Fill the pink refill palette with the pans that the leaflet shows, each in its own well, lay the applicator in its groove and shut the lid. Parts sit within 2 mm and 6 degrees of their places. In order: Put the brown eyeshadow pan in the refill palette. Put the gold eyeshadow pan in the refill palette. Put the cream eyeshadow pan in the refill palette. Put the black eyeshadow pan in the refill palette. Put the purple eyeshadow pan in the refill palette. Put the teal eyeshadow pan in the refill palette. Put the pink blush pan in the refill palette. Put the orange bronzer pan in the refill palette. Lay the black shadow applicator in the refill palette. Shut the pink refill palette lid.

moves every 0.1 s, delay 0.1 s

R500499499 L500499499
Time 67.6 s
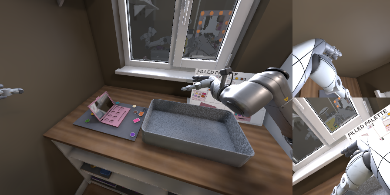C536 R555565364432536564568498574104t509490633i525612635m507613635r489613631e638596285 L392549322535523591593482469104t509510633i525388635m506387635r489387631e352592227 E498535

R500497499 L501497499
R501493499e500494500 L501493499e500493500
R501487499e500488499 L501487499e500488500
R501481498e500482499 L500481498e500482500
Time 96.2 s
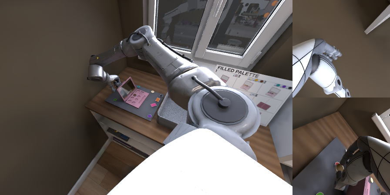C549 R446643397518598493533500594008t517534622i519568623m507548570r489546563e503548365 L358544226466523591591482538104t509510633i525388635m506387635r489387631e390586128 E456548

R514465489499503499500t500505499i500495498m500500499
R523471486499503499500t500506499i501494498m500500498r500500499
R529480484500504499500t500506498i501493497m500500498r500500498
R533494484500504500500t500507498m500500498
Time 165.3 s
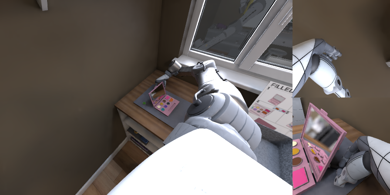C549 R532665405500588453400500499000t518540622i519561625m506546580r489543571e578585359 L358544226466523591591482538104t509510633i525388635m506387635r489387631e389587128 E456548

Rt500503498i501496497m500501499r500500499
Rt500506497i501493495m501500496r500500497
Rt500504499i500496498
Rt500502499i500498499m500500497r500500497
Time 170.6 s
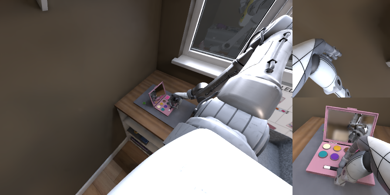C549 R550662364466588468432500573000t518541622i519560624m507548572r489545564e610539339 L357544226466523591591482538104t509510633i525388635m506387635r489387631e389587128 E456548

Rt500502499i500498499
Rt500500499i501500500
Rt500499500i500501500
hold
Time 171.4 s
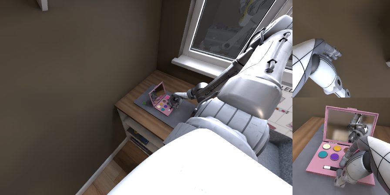C549 R550662364466588468432500573004t517536622i519566624m507547575r489544567e610539339 L357544226466523591591482538104t509510633i525388635m506387635r489387631e389587128 E456548

hold
Rm499500502r500500502
Rr500500501
Rm500500501
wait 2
R501496501t499496501i499504500
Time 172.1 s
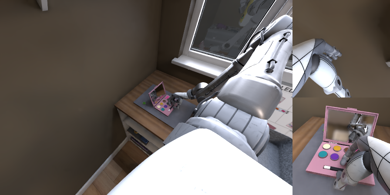C549 R550662364466588468432500573008t517533622i518568624m507547580r489544571e610539339 L357544226466523591591482538104t509510633i525388635m506387635r489387631e389587128 E456548

R501491504500500501500t499495501i499505500
R502486511500501502500t499496500
R503483520500501503500
R504481532499500505500
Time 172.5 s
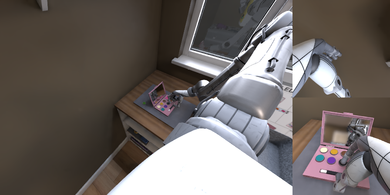C549 R550657369463587468433499574015t516529622i517573624m507547580r489544571e609536339 L357544226466523591591482538104t509510633i525388635m506387635r489387631e389587128 E456548

R503481541498500507500
R502482546498499507500
R501481548498498507500
R498479547497497506500
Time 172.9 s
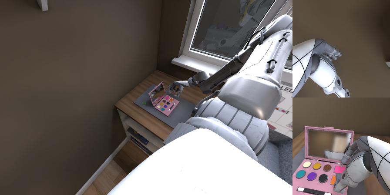C549 R551649388456583465431495572015t516529622i517573624m507547580r489544571e609541340 L357544226466523591591482538104t509510633i525388635m506387635r489387631e389587128 E456548

R492478545495495506500
R481482538493494505500e487532517
R471489528491493504500
R468494512492494502500
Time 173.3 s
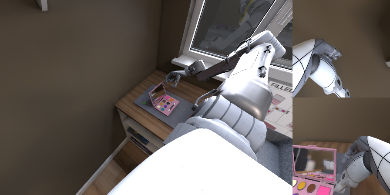C549 R543642404455575453425497566015t516529622i517573624m507547580r489544571e604554347 L357544226466523591591482538104t509510633i525388635m506387635r489387631e389587128 E456548

R472500497494497501500
R481499490497499501500
R489499490
R496498494
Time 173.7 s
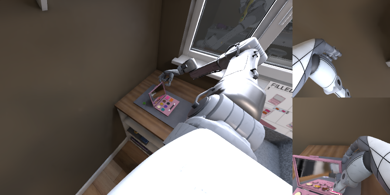C549 R535642402456572446423500564015t516529622i517573624m507547580r489544571e602557349 L358544226466523591591482538104t509510633i525388635m506387635r489387631e389587128 E456548

hold
hold
hold
R502498498
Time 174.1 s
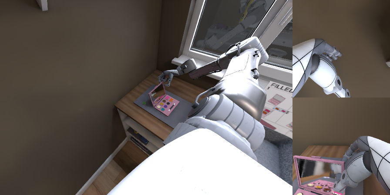C549 R534642401456572447423500564015t516529622i517573624m507547580r489544571e602557349 L357544226466523591591482538104t509510633i525388635m506387635r489387631e389587128 E456548

R504497496
R507494493
R509492491
R513491488
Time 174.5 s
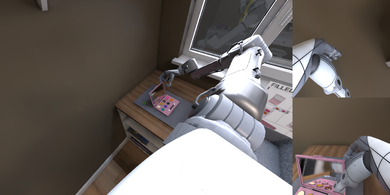C549 R537640399456572447423500564015t516529622i517574624m507547580r489544571e604554347 L357544226466523591591482538104t509510633i525388635m506387635r489387631e389587128 E456548

R516490486
R520490483
R522492481i500499499
R523496480501500499500
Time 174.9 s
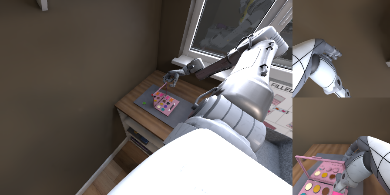C549 R545636393455572447423500564015t516529622i517573624m507547580r489544571e607545344 L357544226466523591591482538104t509510633i525388635m506387635r489387631e389587128 E456548

R523499480i500498499
R522502480502500498500
R522505480504500497500i500499500
R521509480504499496500
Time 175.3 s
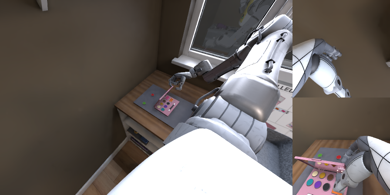C549 R554638385457576450424499565015t516529622i518572623m507547580r489544571e608537340 L357544226466523591591482538104t509510633i525388635m506387635r489387631e389587128 E456548

R520512481504499496500
R519515483504500496500
R517517484504500497500
R515520486504500497500
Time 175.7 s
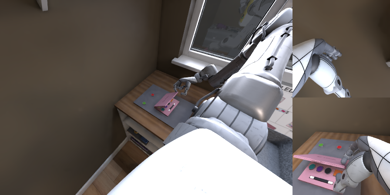C549 R562644378462580455423500564015t516529622i518572623m507547580r489544571e609535339 L357544226466523591591482538104t509510633i525388635m506387635r489387631e389587128 E456548

R514522487504500496500
R511522489504500496500
R509522491504500497500
R506519493503500497500
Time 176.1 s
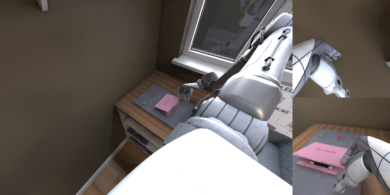C549 R567654374465585459424500564015t516529622i518572623m507547580r489544571e610538339 L357544226466523591591482538104t509510633i525388635m506387635r489387631e389587128 E456548

R504515496502500497500
R502510497502500498500
R501505498
hold
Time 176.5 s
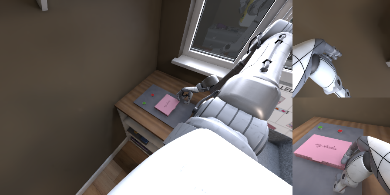C549 R569660373468586462424500564015t516529622i518572623m507547580r489544571e610541339 L357544226466523591591482538104t509510633i525388635m506387635r489387631e389587128 E456548

R500500499
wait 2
R502495501t500498500i500502500
R503489501t499495500i499506500
R503481497499500501500t499492500i499509500
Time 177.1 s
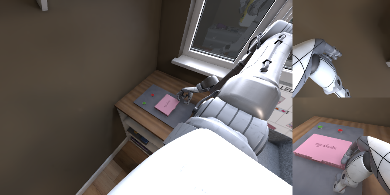C549 R569659374468587462424500564016t516528622i518574623m507547580r489544571e610539339 L357544226466523591591482538104t509510633i525388635m506387635r489387631e389587128 E456548

R500475490498500502500t498490502i499510502
R493472477496500503500t498489506i500510506
R486472465495500504500t498490506
R483471460494500505500t499495503i500503503
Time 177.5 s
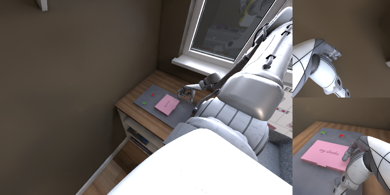C549 R567648367465584458424500565036t513515626i517587628m507547580r489544571e607528337 L357544226466523591591482538104t509510633i525388635m506387635r489387631e389587128 E456548

R483470459494499505500
R485470459493499506500
R486470461493499506500t500501500
R489474466493499506500
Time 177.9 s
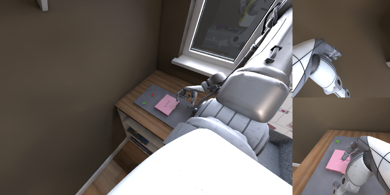C549 R560636350459578452423500564039t513512628i516588629m507547580r489544571e603515334 L357544226466523591591482538104t509510633i525388635m506387635r489387631e389587128 E456548

R491479472494500505500
R494486480496500504500
R497491488
R499496494
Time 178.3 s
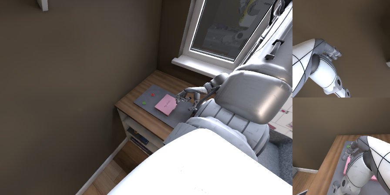C549 R556628340455572447423500564038t513513628i516588629m507547580r489544571e601510333 L357544226466523591591482538104t509510633i525388635m506387635r489387631e389587128 E456548

R500498497499500501500
hold
hold
R501500500
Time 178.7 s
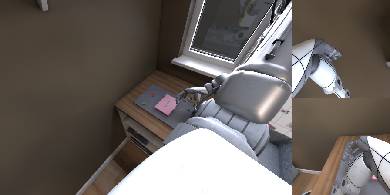C549 R556627339455571446423500564038t513513628i516588629m507547580r489544571e601510333 L357544226466523591591482538104t509510633i525388635m506387635r489387631e389587128 E456548

hold
hold
hold
hold
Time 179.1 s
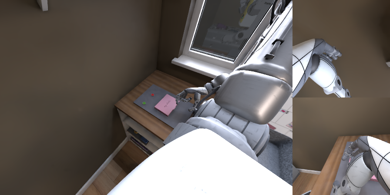C549 R556627339455571446423500564038t513513628i516588629m507547580r489544571e601510333 L357544226466523591591482538104t509510633i525388635m506387635r489387631e389587128 E456548

hold
hold
hold
hold
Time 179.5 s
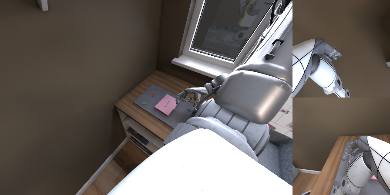C549 R556627339455571446423500564038t513513628i516588629m507547580r489544571e601510333 L357544226466523591591482538104t509510633i525388635m506387635r489387631e389587128 E456548

hold
hold
hold
hold
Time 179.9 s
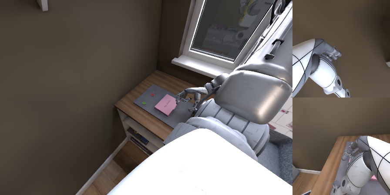C549 R556627339455571446423500564038t513513628i516588629m507547580r489544571e601510333 L357544226466523591591482538104t509510633i525388635m506387635r489387631e389587128 E456548

done
